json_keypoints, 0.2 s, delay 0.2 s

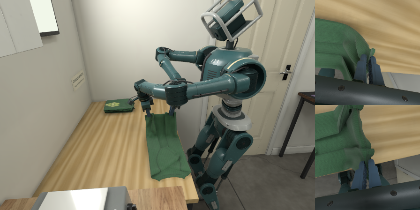R 327 -16 948, 19 -19 -96, 5 -98 21, 7. L 465 -13 947, -16 -21 -96, 7 -98 20, 7. Base. Camera 469 904 1458, -6 -90 -44, -100 7 -2
{"right": {"points": [304.2, 6.6, 1063.6, 326.5, -3.4, 945.3, 327.9, -29.5, 950.8]}, "left": {"points": [484.3, 12.1, 1062.3, 465.9, -26.2, 949.2, 463.9, 0.3, 943.8]}, "base": [0.0, 0.0, 0.000]}

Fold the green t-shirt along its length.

{"right": {"points": [303.6, 10.8, 1065.4, 325.8, -0.9, 947.3, 327.2, -25.6, 952.8]}, "left": {"points": [483.9, 17.1, 1064.6, 465.6, -21.7, 951.8, 463.7, 3.1, 946.4]}, "base": [-0.1, -0.1, 0.000]}
